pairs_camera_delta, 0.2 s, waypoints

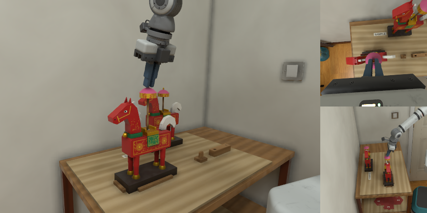R -34 -73 614, -22 88 43, 78 -11 62, 7. Camera 1177, 2 -98 -17

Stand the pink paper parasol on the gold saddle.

position x=+1 y=+12 z=+3 rotation rx=+0.2 ry=+0.1 rz=-0.5 grip=-1
